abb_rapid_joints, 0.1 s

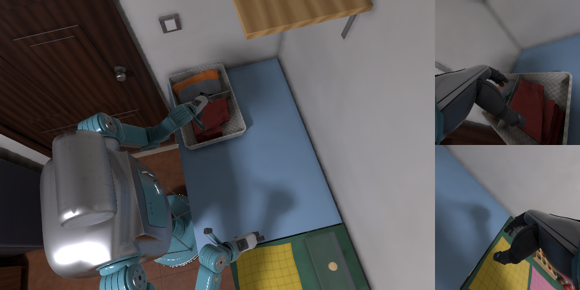R joints 20 53 -32 139 21 -84 55, 407 -238 993, 11 1 -99, 99 0 11, 54, tips 15 12 125, 21 81 126, 4 81 125. L joints 17 12 -7 134 -26 -115 39, 417 323 1029, 10 10 -99, -65 -75 -14, 90, tips 15 6 124, 22 -99 125, 4 -99 125. Torso joints 382. Base. Camera 363 -256 2044, 5 37 -93, 95 -32 -7
T_ROB_R: MoveAbsJ [19.6,52.9,-31.9,138.7,21.1,-83.6,54.7], vmax, fine, tool0;
T_ROB_R: g_MoveTo 53.8;
T_ROB_R: Set_thumb [15.0,12.3,124.7];
T_ROB_R: Set_index [20.9,81.1,125.7];
T_ROB_R: Set_middle [3.7,81.1,125.0];
T_ROB_L: MoveAbsJ [17.2,11.6,-7.4,133.5,-26.2,-115.2,39.3], vmax, fine, tool0;
T_ROB_L: g_MoveTo 89.8;
T_ROB_L: Set_thumb [14.8,5.6,124.3];
T_ROB_L: Set_index [21.5,-98.9,125.2];
T_ROB_L: Set_middle [3.9,-99.4,125.2];
Set_torso [382.3];
Set_base [0.0,0.0,0.0];

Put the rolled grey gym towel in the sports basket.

T_ROB_R: MoveAbsJ [19.6,53.0,-31.9,138.7,21.1,-83.5,54.7], vmax, fine, tool0;
T_ROB_R: g_MoveTo 53.9;
T_ROB_R: Set_thumb [15.1,11.9,124.5];
T_ROB_R: Set_index [20.9,81.2,125.7];
T_ROB_R: Set_middle [3.7,81.0,125.4];
T_ROB_L: MoveAbsJ [16.4,9.5,-12.2,135.9,-27.8,-115.3,37.4], vmax, fine, tool0;
T_ROB_L: Set_thumb [14.9,6.2,124.2];
T_ROB_L: Set_index [21.4,-98.1,125.1];
T_ROB_L: Set_middle [4.0,-99.8,125.1];
Set_base [0.1,0.0,0.0];
